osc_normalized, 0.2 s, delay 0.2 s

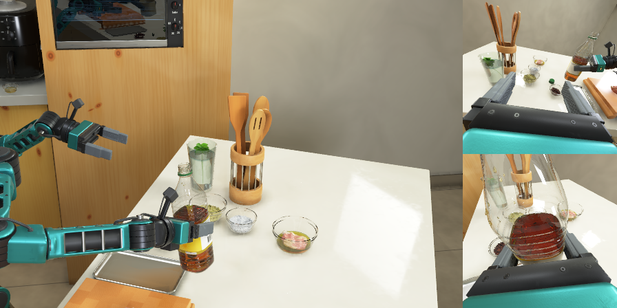R 296 -620 1047, 92 3 -38, 10 -98 17, 77. L 394 -261 1113, 34 -93 -17, -94 -34 0, 94. Camera -664 -1375 1877, 73 50 -46, 58 -82 3

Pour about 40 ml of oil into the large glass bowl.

[-0.083, 0.126, 0.008, 0.054, 0.020, 0.214, -0.43, 0.000, 0.000, 0.000, 0.000, 0.000, 0.000, -1.00]
